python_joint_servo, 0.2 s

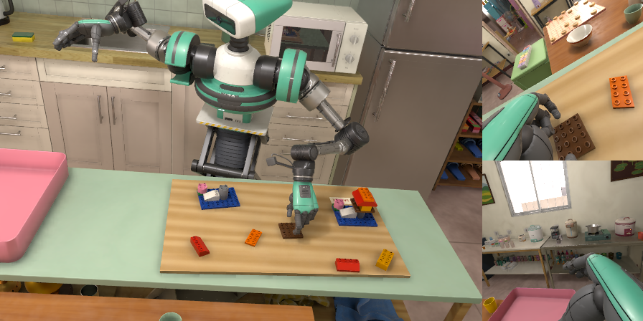R joints 70 116 -20 142 64 -90 127, 388 -426 1225, 77 -11 -63, 6 -97 24, 96, tips 15 -12 123, 21 106 124, 4 106 125, -13 107 122, -28 104 102. L joints 21 55 -16 120 33 -81 56, 503 302 841, 0 -9 -100, -93 -36 3, 38, tips 15 -11 114, 15 -84 115, 6 -44 74, -10 -40 66, -21 -39 59. Torso joints 215. Base. Camera 1468 273 1677, -83 -13 -55, -21 97 10
right.servo_j([1.215, 2.031, -0.350, 2.476, 1.122, -1.573, 2.221])
right.gripper.move(0.096)
right.move_thumb(0.015, -0.012, 0.123)
right.move_index(0.021, 0.106, 0.124)
right.move_middle(0.004, 0.106, 0.125)
right.move_ring(-0.013, 0.107, 0.122)
right.move_little(-0.028, 0.104, 0.102)
left.servo_j([0.372, 0.960, -0.282, 2.091, 0.569, -1.413, 0.970])
left.gripper.move(0.038)
left.move_thumb(0.015, -0.011, 0.114)
left.move_index(0.015, -0.084, 0.115)
left.move_middle(0.006, -0.044, 0.074)
left.move_ring(-0.010, -0.040, 0.066)
left.move_little(-0.021, -0.039, 0.059)
torso.move(0.215)
base.move(0.000, 0.000, 0.000)

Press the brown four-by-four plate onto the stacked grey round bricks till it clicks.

left.servo_j([0.370, 0.969, -0.298, 2.085, 0.566, -1.394, 0.982])
left.move_thumb(0.015, -0.010, 0.114)
left.move_index(0.015, -0.083, 0.115)
left.move_middle(0.006, -0.043, 0.075)
left.move_ring(-0.010, -0.040, 0.065)
left.move_little(-0.021, -0.039, 0.060)
